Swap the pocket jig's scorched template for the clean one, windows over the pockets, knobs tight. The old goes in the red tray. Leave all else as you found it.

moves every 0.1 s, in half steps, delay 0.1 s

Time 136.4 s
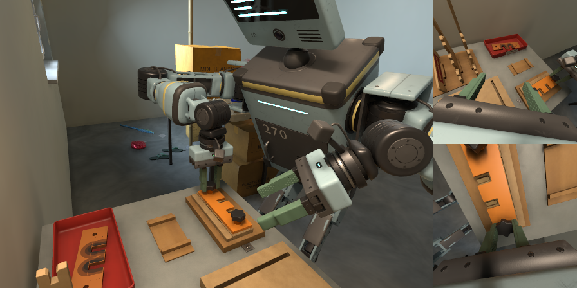C523 R499601408501600500403501477030e449539466 L521568341421560512515501599080e640547324

R500500500498612502500
R500500500498614500500
R500500500498614500500e500498500
R500500500498614500500
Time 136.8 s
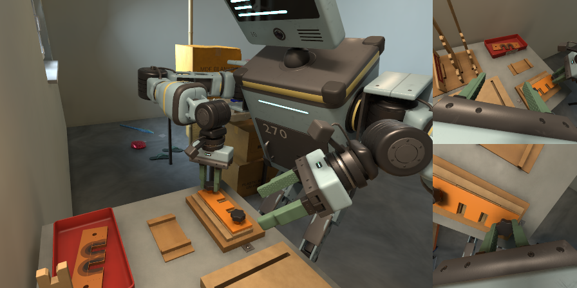C523 R499601408500600500418500557030e449538466 L521568341421560512515500599080e640547324

R500500500498614500500
R500500500498612500500e502498498
R500500500498614500500
R500500500498606500500
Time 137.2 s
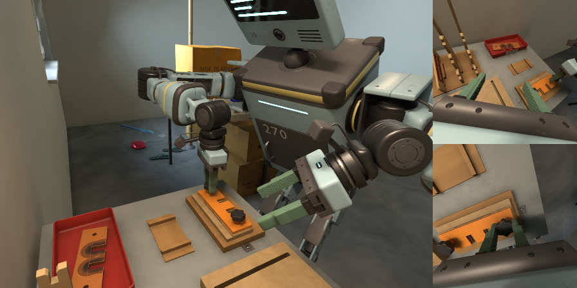C523 R499602408500600501486499599030e449538466 L521568341421560512515501599080e640547324

R500500500498568500500
R500500500498526502500
hold
hold
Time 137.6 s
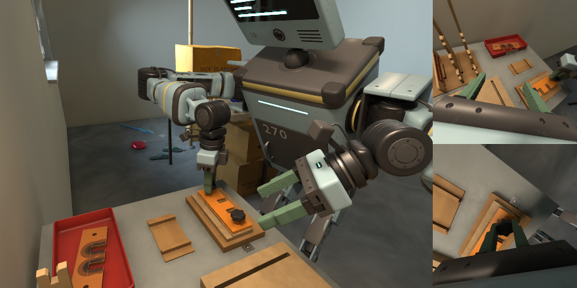C523 R499602408501600501527499596030e449538466 L521568341421560512515501599080e640547324

R500500500498498502512
R500500500498492502500
R500500500498474502500
R500500500498450500500
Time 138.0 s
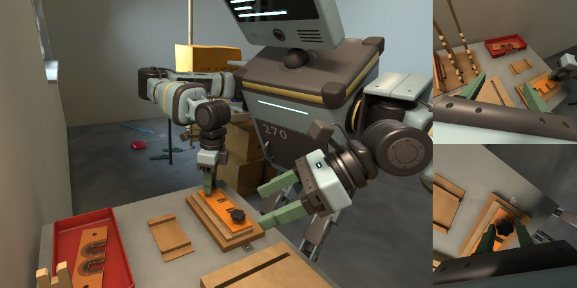C523 R500602408500600501524499597042e449538466 L521568341421560512515501599080e640547324

R500500500500420500500e502494498
R500500500502400502500
R500498500502390502500
R500498498500386500500
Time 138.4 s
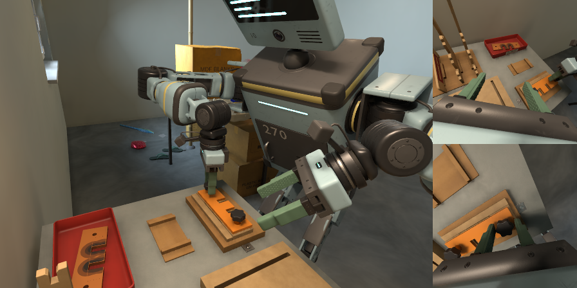C523 R500602408500600500472500596042e449538465 L521568341421560512515501599080e640547324

R500500500500388500500e500498502
R500500500502388500500
R500500500502388500500
R500502500502388500500
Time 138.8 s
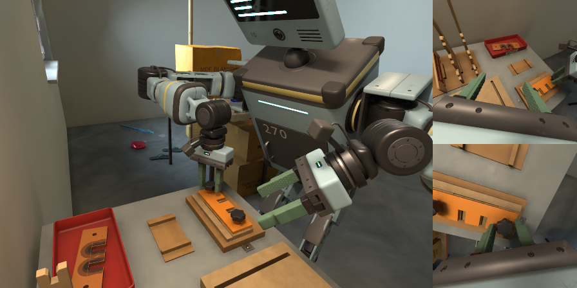C523 R500601408500600500406500534042e449538465 L521568342421560512516501599080e640547324

R500500500500386500500e500500500
R500500500500388500500
R500500500500388500500
R500500500500386502500e502496498
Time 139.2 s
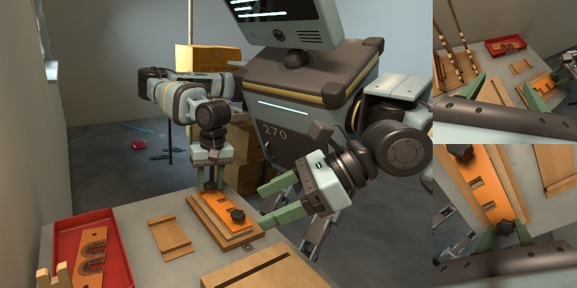C523 R500602408500600500407500462042e449538466 L521568341421560512515500599080e640547324

R500500500502386502500
R500500500502386500500
R500500500502386500500
R500500500500386500500e498496504
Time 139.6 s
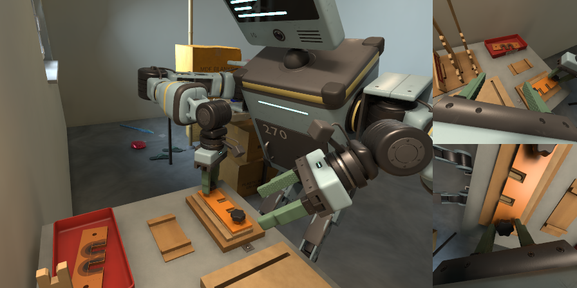C523 R500601408500600500476500403042e449539466 L521568341421560512515501599080e640547324

R500500500500388500500
R500500500502388502500
R500500500502388502500
R500500500502388500500
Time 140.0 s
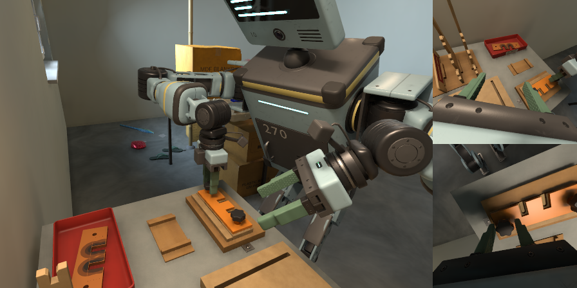C523 R500601408500600500546500411042e449538466 L521568342421560512515501599080e640547324

R500500500502386500500e500494500
R500500500500386500500
R500500500500388500500
R500500500502396502478
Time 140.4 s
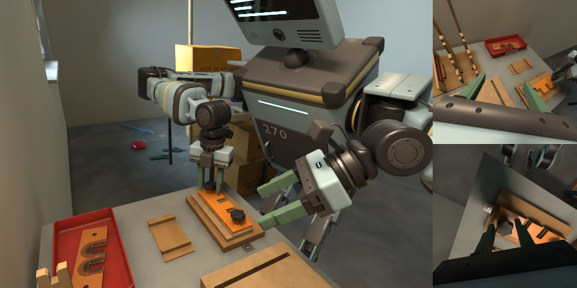C523 R500601408500600500597500475042e449538466 L521568341421560512515501599080e640547324

R500500500502432502500
R500500500500476500500
R500500500500520500500
R500500500500554500500e498496502
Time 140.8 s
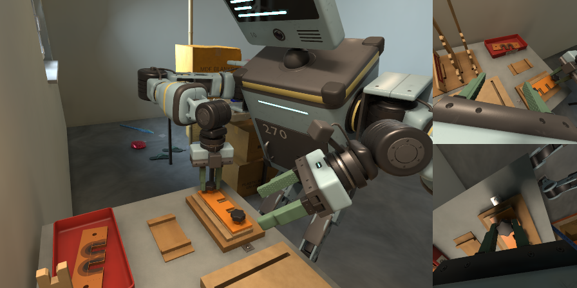C523 R499601408500600500597500525031e449539466 L521568341421560512515501599080e640547324

R500500500498584498500
R500500500498604500500
R500500500498610498500e500496502
R500500500498614498500
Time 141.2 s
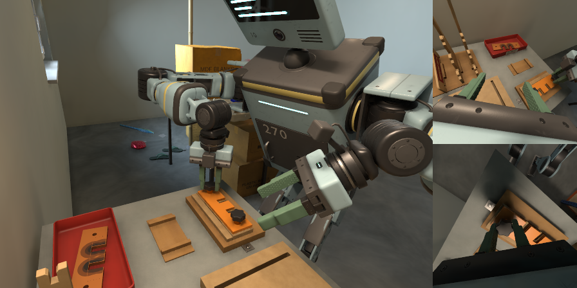C523 R499601408499600500596501470031e449539465 L521568341421560512515501599080e640547324

R500500500498614498500
R500500500496614500500
R500500500496614500500e498496504
R500500500496614500500
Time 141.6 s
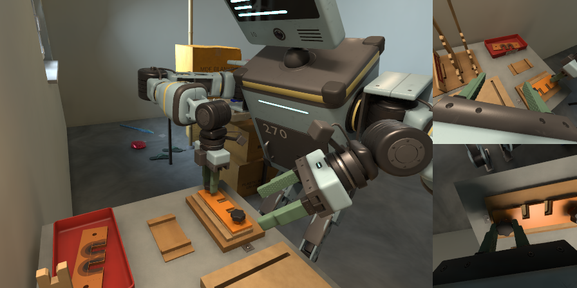C523 R499602408500600501533501405031e449538465 L521568341421560512515500599080e640547324

R500500500496614500500
R500500500496614500500
R500500500496614500500e498496504
R500500500496614500500
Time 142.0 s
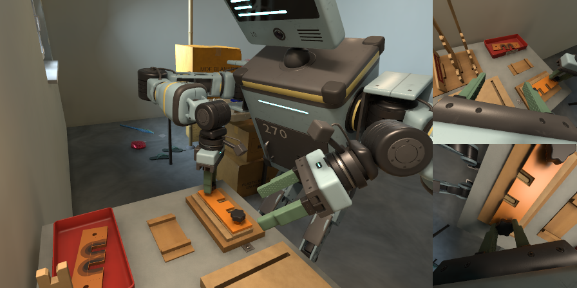C523 R499602408500600501461501408031e449539466 L521568341421560512515501599080e640547324

R500500500498614500500
R500500500500614500500e502500496
R500500500500614500500
R500500500498614500500
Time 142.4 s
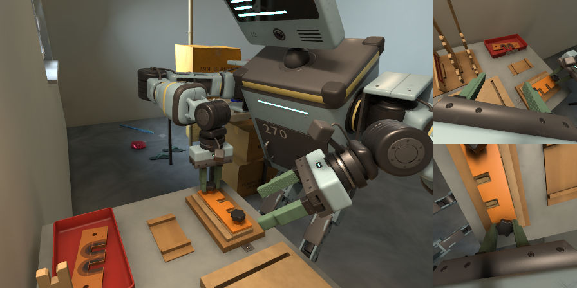C523 R499602408501600500403501477031e449538466 L521568341421560512515501599080e640547324

R500500500498612500500e504496496
R500500500500614500500
R500500500500614500500
R500500500498614500500
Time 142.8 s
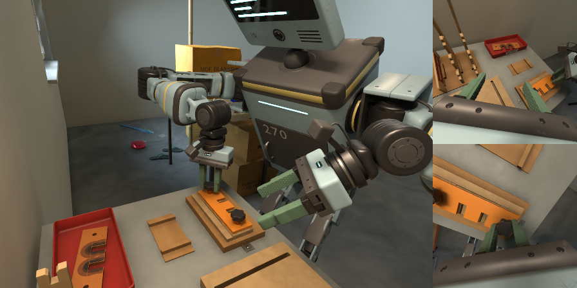C523 R499602408500600500418500557030e449538466 L521568342421560512515501599080e640547324

R500500500498614500500e500498500
R500500500498614498500
R500500500498612498500
R500500500498604500500e500496500
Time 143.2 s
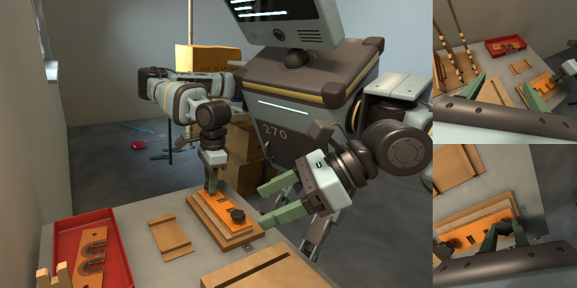C523 R499602408500600500487500599030e449539466 L521568341421560512515501599080e640547324

R500500500498568500500
hold
hold
hold
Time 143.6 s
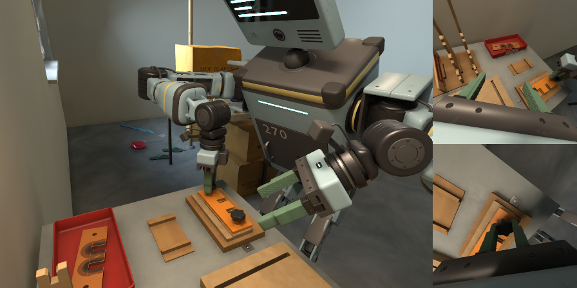C523 R500602408501600500527500596030e449538466 L521568341421560512515501599080e640547324

R500500500500498502512
R500500500500492502500
R500500500500468500500
R500500500500442500500
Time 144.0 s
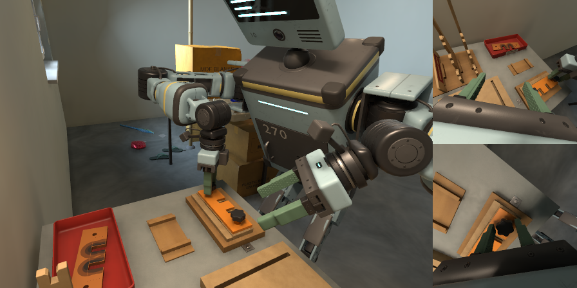C523 R500602408500600500522500598042e449538465 L521568341421560512515501599080e640547324

R500500500500414500500
R500500500500396502500e500496500
R500500500500388502500
R500500500502386500500
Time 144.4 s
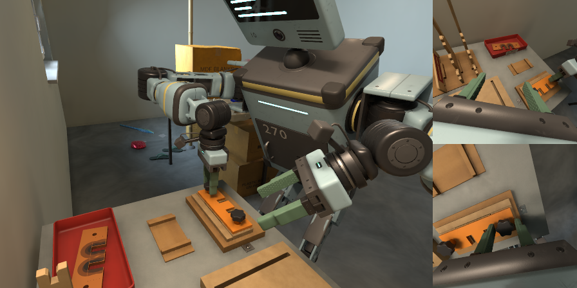C523 R499602408500600500457500590042e449538466 L521568341421560512515501599080e640547324

R500500500502388500500
R500500500500388500500e500494502
R500500500500386500500
R500500500502386502500
